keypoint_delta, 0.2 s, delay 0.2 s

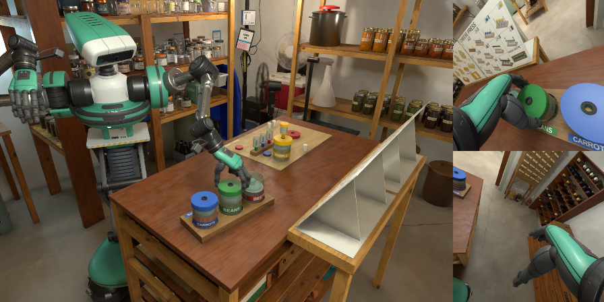R -607 328 921, 0 100 0, 31 0 -95, 96, tips 15 -12 123, 21 106 124, 4 106 125, -13 107 122, -28 104 102. L 15 564 861, -1 100 0, -96 -1 26, 77, tips 15 -1 125, 24 -94 125, 6 -93 125, -10 -40 58, -21 -39 53. Base. Camera 686, 0 45 89, 100 0 0

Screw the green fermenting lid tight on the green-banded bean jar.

R500500500 L500508499548500544452499458t503448490i498529498m500526496r500499498l500499499 B500500500
